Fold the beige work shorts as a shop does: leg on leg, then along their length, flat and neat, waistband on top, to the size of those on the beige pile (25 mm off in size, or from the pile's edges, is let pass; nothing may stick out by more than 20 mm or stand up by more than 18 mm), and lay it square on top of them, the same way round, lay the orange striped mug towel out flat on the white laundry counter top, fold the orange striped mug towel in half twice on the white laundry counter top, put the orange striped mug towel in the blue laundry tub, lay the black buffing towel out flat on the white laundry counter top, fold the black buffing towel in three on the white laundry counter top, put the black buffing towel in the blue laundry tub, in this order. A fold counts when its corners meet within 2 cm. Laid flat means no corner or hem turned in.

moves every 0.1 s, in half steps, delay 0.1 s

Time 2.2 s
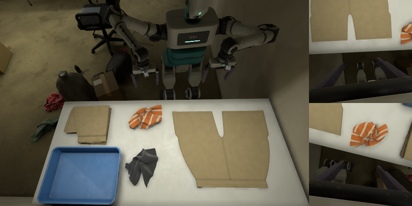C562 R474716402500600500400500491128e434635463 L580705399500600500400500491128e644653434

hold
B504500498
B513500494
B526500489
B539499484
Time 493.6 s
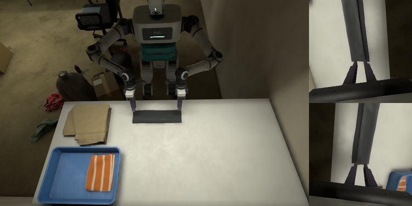C562 R450745372500593463499463407024e392682444 L528745371500593463501537593025e587701439

R499500468 L499498468 B484500500
R500498470 L500498470 B484500500
R500498470 L500500470 B485500500
R500500473 L500500470 B486500500
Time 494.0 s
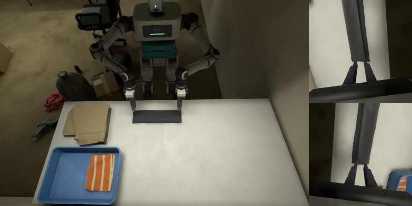C562 R450745372500593463499463407024e395683449 L527745371500593463501537593025e583700444

R500500473 L498500471 B486500500
R500500473 L500500473 B486500500
R500500473 L501498474 B487500500
R501500474e518496491 L499500476 B488500500
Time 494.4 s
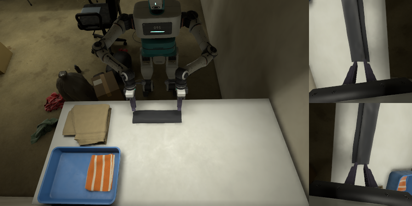C562 R450745372500593463499463407024e400683453 L527745371500593463501537593025e579699449

R500500477e515494494 L500500477e492494499 B488500500
R499500478 L499500478 B489500500
R500500480 L500500480 B490500500
R500498480 L500498480 B490500500
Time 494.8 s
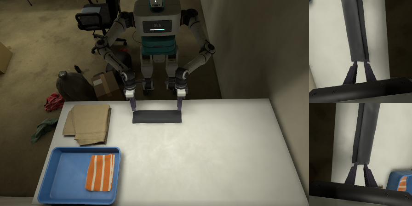C562 R450746373500593463499463407024e404683456 L527745372500593463501537593025e575697453

R500500483 L501500482 B491500500
R500500483 L501500484 B492500500
R501500484 L499502486 B493500500
R500500487 L499500486 B493500500
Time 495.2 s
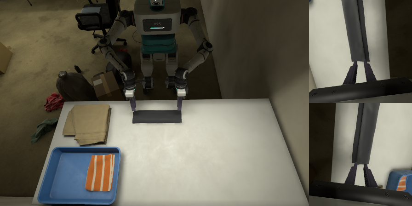C562 R450745372500593463499463407024e407683459 L528745372500593463501537593025e572696456

R500500490 L500498490 B494500500
R501500492 L498500491 B495500500
R500500493 L500500490 B496500500
R498500494 B497500500
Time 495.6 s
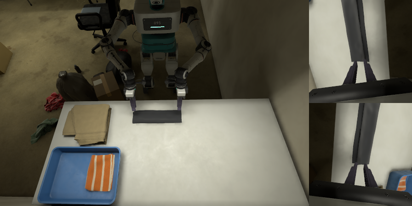C562 R450745373500593463499463407024e410683461 L527745372500593463501537593025e570695458

R499500496 L500500497
L500500497 B499500500
R500502497
hold
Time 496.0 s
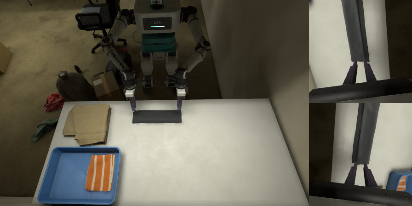C562 R450745372500593463499463407024e410683461 L527745372500593463501537593025e569695459

L500500500
hold
hold
R500502500496500501500 L500502500496500501500
R500504500490500500503 L500504500490500500503
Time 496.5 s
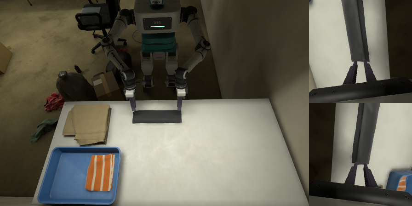C562 R450745372500593463499463407024e411684461 L527745372500593463501537593025e569695459

R498508501486500501500 L501508502487500500500
R498510501483500500504 L500510500483500500504
R500512500480500500500 L500512500480500500500
R502512499480500500500 L501514502480500500500
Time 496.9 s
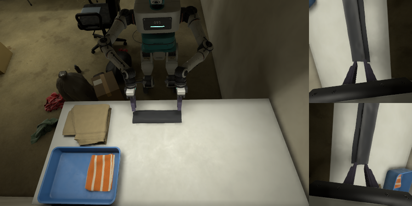C562 R450747373499589454499454411028e405685464 L528747372500589453501547589029e575698461

R502512499480500500500 L500514500480500500500
R500514500482500499500 L500516500483500500500
R498516501483500500500 L500516500483500500500
R500518500486500501500 L500518500484500499500
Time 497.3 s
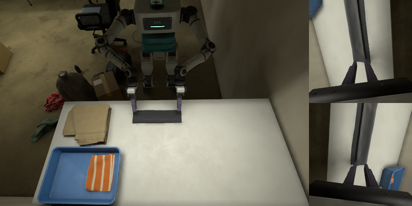C562 R450750372499580440499440420028e399688466 L528750372500581441501559581029e581704464

R500520500486500501500 L500520500486500501500
R502520499484500499500 L499520498486500501500
R500520497489500498500 L499520498490502500500
R500518493494498499500 L500518493493502500500
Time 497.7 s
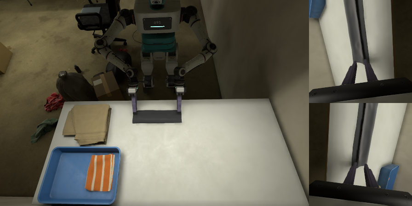C562 R450754372499573431499431427028e396692468 L528754372500573432500568573029e585708467

R500514487 L500514487
R501510484498500501500 L501510484
R501504484 L500504483
R499500488 L499500486
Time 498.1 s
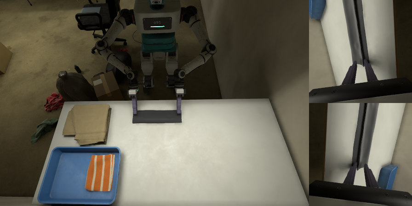C562 R450757370499571429500429429028e397694468 L528757369499571429501571571028e584710467

R500500493
hold
hold
hold
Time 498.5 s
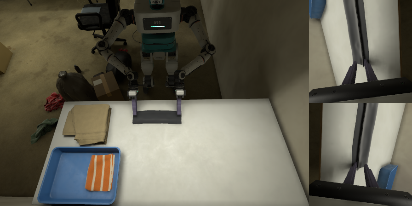C562 R450757368499571429500429429028e398695467 L527757367499571429501571571028e583710467

R500502500504500499500 L500502500504500499500
R500502500509500498497e508488494 L500502500507500500497
R499504498513500500500 L500504500513498500500
R500506500516500501496 L500506500517498500496
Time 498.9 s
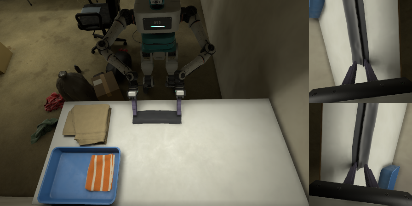C562 R450757368499574432499432426028e399693467 L528757367499574432501568574028e582709466

R500506500518500501500 L500506500519500498500
R499504498518500501497 L500504500517500500497
R500504500517500500500 L500504500517500500500
R500504500517500500500 L500504500518500501500
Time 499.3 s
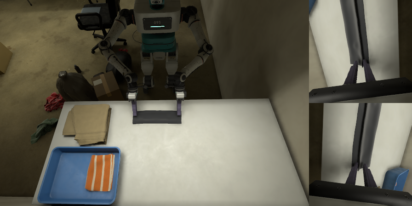C562 R450759368499582443500443418021e403691465 L528759367500582443501557582021e577706463

R500504500518500501500 L500504500518500501500
R500504503517502500497 L501504502517500500497
R500504503514502499500 L500502503514500499500
R501502502510500500496 L498500501510500500496
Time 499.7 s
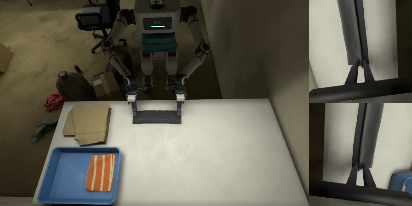C562 R450759368499589454499454411018e409691462 L528759368500589455501545589018e571703461

L500502500
R500502503503500500496 L501502502502500499496
R498502504500500500500 L501502504
R500502503
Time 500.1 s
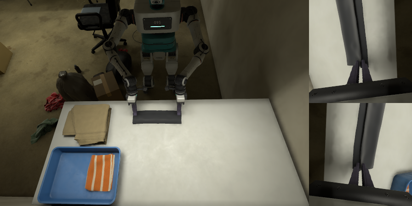C562 R450760369500591458499458409010e412691461 L528760368500591458501542591010e568702460

R500502503500500500497 L500502503
R500502503500500500495 L500502503498500501490
R500502503 L501502504
R500502503 L501502504500500500500
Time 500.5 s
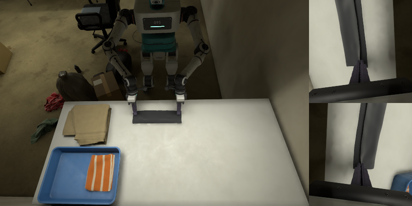C562 R450760370500590457499457410002e411691462 L527760369499591458501542591002e569702460

L501502502
hold
hold
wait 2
R500498500498500501500 L500496500497500500500
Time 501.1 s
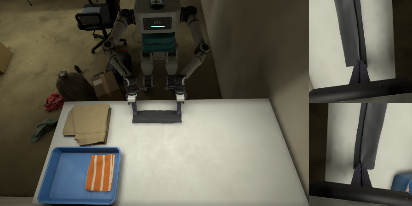C562 R450760370500590457499457410002e411691462 L528760369500591458501542591002e569703460

R500492500496500501500 L500492500494500499500
R500486500492500499500 L500488500493500500500
R500484500489500498500 L499486498490500500500
R500484500487500500500e478490507 L500484500487500500500
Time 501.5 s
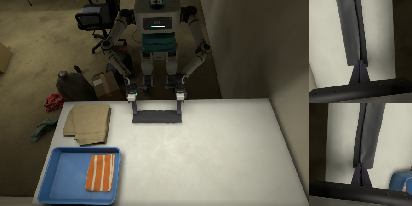C562 R450758370500588453499453412002e408690462 L527758369500589454501546589002e572703461

R500484500488500501500e479488508 L500484500488500501500
R502484499487500500500e480492507 L500484500488500501500
R500486500487500500500 L500486500487500500500
R500484500487500500500 L500484500484500499500
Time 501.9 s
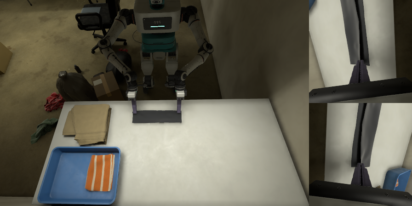C562 R450755370499583445499445417002e404689464 L527755369499584445501555584002e576704462

R500486503487500500500 L500486503486500501500
R501486504487500500500 L501486504487500500500
R499488506487500500500 L500486503487500500500
R501490504490500500500 L500490503490500500500e518500507
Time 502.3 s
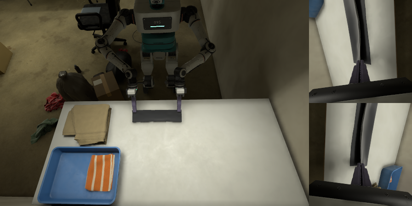C562 R450751370499577437499437423002e399688466 L528751370500577437501563577002e581705465

R500494503493500500500 L501494504493500500500e516496505
R501496502 L500496503e507500502
hold
hold
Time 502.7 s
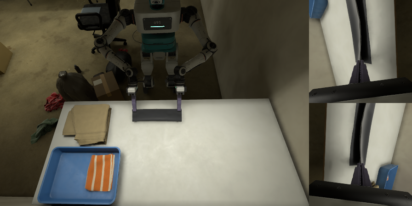C562 R450750371499574433499433426002e397689467 L527750370499574433501567574002e584705465

hold
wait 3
R500502500 L500502500498500501500
R500506503497500500500 L500506503497500500500
R499510506496500501500 L501510504497500500500
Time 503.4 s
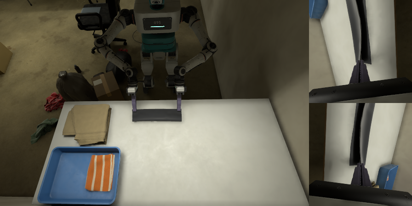C562 R450750371499574433499433426002e397689467 L528751370499574433500567574002e584705466

R499512506496500501500 L500512507497500500500
R500512507 L500512507496500501500
R499512506497500500500 L499514506496500501500
R499514506496500501500e494504505 L499514506496500501500
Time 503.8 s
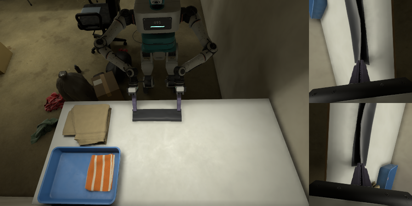C562 R450753373499572431499431428002e396690468 L527753372499572431500569572002e585707467

R500514507496500501500e495506504 L502514506494500499500
R501514504494500499500e495508504 L502514506
R500514503 L498512504496500501500
R500514503497500500500 L500512503
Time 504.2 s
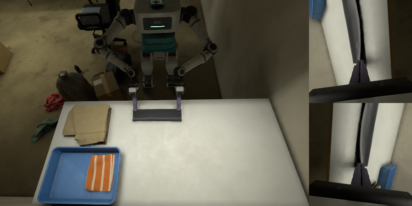C562 R450756374499570428499428430002e395692469 L528756373499570429500571570002e586710468

R500514503496500501500 L500516503497500500500
R500512503 L501512502
R500508503 L498508501497500500500
R500504500
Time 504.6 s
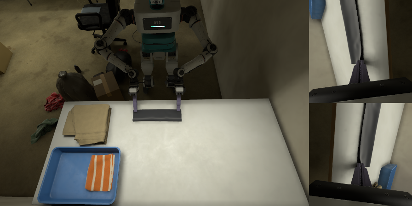C562 R450759374499568427499427432002e394694469 L528759373500569427500573569002e587712469

hold
L500500500
hold
R500498500500500500505 L500500500500500500510
R500498497 L500498497500500500506
R499496496500500500509 L499496496500500500510
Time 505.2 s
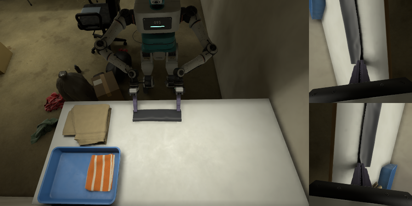C562 R450759374499568427499427432002e394694469 L528759374500568427501573568002e587712470

R499494496 L499496496
R500498497500500500506 L500496497500500500506
R502496496 L501494494
R500498497
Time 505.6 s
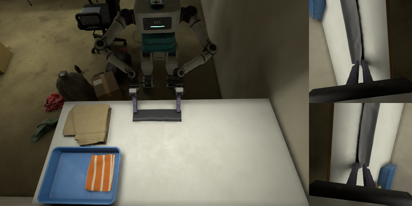C562 R450758373499568427499427432017e395694469 L527758373499568427501573568012e586712469

L500498497
R500498500 L500498500
R499498506 L499496506
R500496513 L500496513
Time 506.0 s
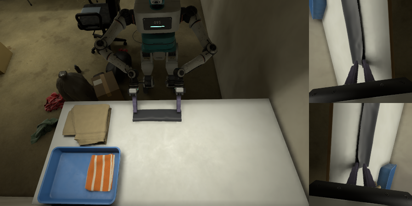C562 R450758373499568427499427432017e395694469 L528758372499568427501573568018e586711469

R500492520 L500492520503500500500
R500488523503500500500 L501488524
R500486520 L501486522
R500484517503500500500 L500486517504500499500
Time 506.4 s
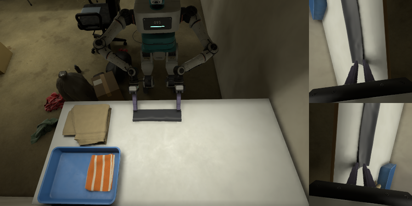C562 R450756377499569427499427431017e393693470 L527756376499569428500572569018e588711470

R500480513507500500500 L500482513507500500500
R500476510509500498500 L500476510507500500500e502480493
R500476507510500500500 L500476507510500500500e501476492
R499478506510500500500 L501478504510500500500
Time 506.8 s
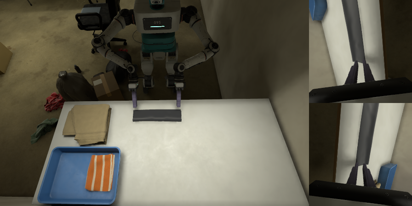C562 R450752380499572430499430428017e391690471 L528752379499572430501570572018e589708469

R500478500510500500500 L500478500510500500500
R501478494510500500500 L499478496510500500500
R502480489510500500500 L499480488510500500500
R501482484510500500500 L501482484510500500500
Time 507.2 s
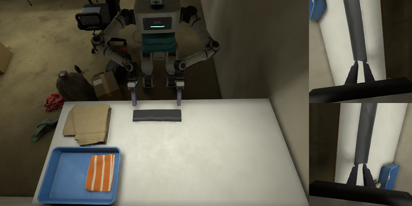C562 R450747380499577436499436423017e392686470 L528747379499577436501564577018e588704467

R501484484507500500500 L501486484507500500500
R499490488506500501500 L499488488506500501500
R500496493e506490498
R500498497 L500498497
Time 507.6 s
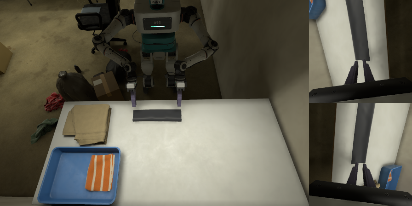C562 R450743377499581441499441419017e396684468 L528743376499581441501559581018e584701465

hold
hold
hold
hold
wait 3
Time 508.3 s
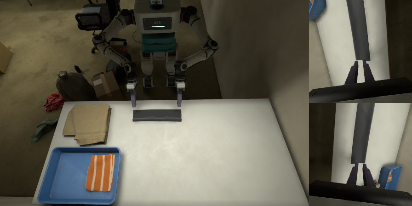C562 R450743377499581441499441419017e396683468 L528743376499581441501559581018e584701464

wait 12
R502504493500500500497 L498504494500500500497
R506510485 L495510486
R509516478 L492518479
R511520474 L492522473
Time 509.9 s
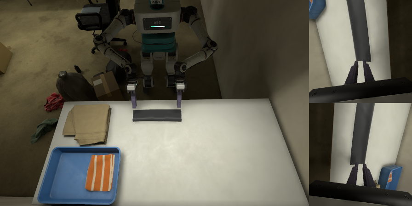C562 R451745375499581441499441419017e397683467 L527745374499581441501559581016e583701464

R511524474500500500492 L492522473499500498491
R509526476500500500485 L495524476499500498485
R505526476 L496526478
R502528479 L499528478
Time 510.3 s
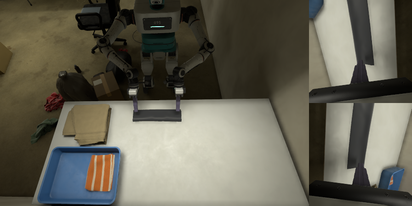C562 R453750369499581442499442419000e403686464 L525750368500581441501559581000e578702462

R501530482 L498532481
R500530483 L498532484
R499526488 L499526488
R500520493 L501518492
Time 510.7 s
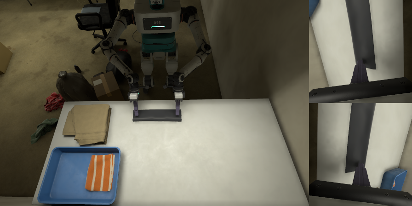C562 R453757365499581442499442419000e407690463 L525757364500581441501559581000e574705462

L500510497
hold
hold
hold
hold
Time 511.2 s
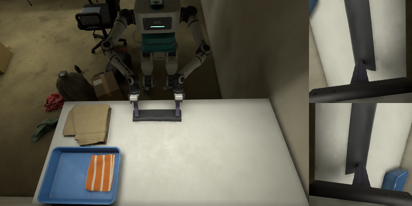C562 R453759365499581442499442419000e408692463 L525759364500581441501559581000e573706462

hold
R500502497 L500502497
R499506496 L501504494
R500508497 L499506496
R500506497 L500506497
R501504494 L500506497
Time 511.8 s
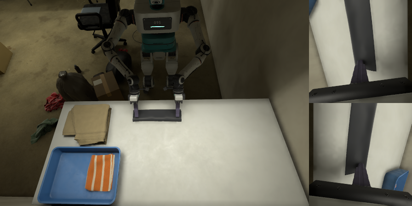C562 R453760364499581442499442419000e409692463 L525760363500581441501559581000e572706462

R499506496 L499506496
R500508497
L500506497
R499508498500500500500
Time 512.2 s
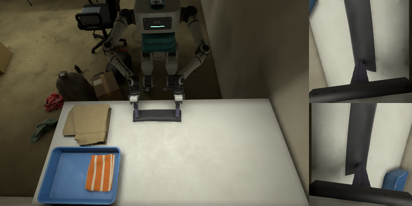C562 R453760363499581441499441419000e410693462 L525760363500581441501559581000e571706462

R499508498
L502508499
R499510498
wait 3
R499510498 L500508497
L500510497
R500512503 L501510502
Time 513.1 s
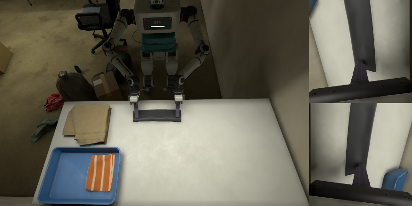C562 R453760363499581441499441419000e410693462 L525760362500581441501559581000e571706462

R499512508 L502510509
R499514516 L502512516
R498516521 L503516520
R500520523 L501518522
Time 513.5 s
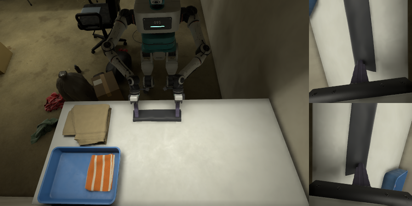C562 R453760364499580440499440420000e408693463 L525760364500580440501560580000e573707462

R497524522 L501522522
R498526524 L501524522
R498528527 L502528523
R498532527 L502530526
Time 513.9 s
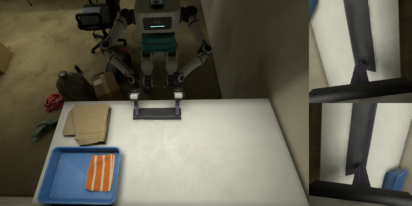C562 R453760368499579439499439421000e405693464 L525760367499579439501561579000e576708463

R498534527 L503532528
R499536528 L502534526
R497538530 L502536526
R497540530 L503538528
